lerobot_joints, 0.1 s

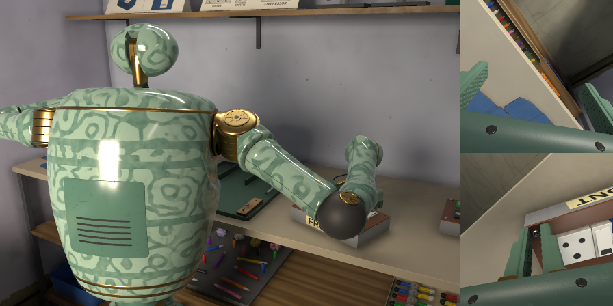R joints -50 43 69 126 116 -123 80, 202 -544 59, 1 0 -100, 72 69 0, 12. L joints 84 74 -67 120 128 -119 107, 437 351 126, -1 0 -100, -37 93 0, 110. Torso joints 215. Base. Camera -817 -398 595, 93 18 -31, 18 -98 -2
{"right_j1.pos": -49.7, "right_j2.pos": 42.8, "right_j3.pos": 69.0, "right_j4.pos": 126.5, "right_j5.pos": 115.7, "right_j6.pos": -122.8, "right_j7.pos": 80.0, "right_grip.pos": 11, "left_j1.pos": 83.8, "left_j2.pos": 73.8, "left_j3.pos": -66.7, "left_j4.pos": 120.2, "left_j5.pos": 127.7, "left_j6.pos": -118.6, "left_j7.pos": 107.1, "left_grip.pos": 100, "t1.pos": 214.9, "forward.pos": 0.0, "left.pos": 0.0, "turn_left.pos": 0.0}

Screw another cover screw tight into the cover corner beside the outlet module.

{"right_j1.pos": -46.6, "right_j2.pos": 42.1, "right_j3.pos": 68.2, "right_j4.pos": 126.6, "right_j5.pos": 116.8, "right_j6.pos": -127.1, "right_j7.pos": 63.7, "right_grip.pos": 20, "left_j1.pos": 83.9, "left_j2.pos": 73.9, "left_j3.pos": -66.7, "left_j4.pos": 120.3, "left_j5.pos": 127.8, "left_j6.pos": -118.7, "left_j7.pos": 107.1, "left_grip.pos": 100, "t1.pos": 214.5, "forward.pos": 0.0, "left.pos": 0.1, "turn_left.pos": 0.0}
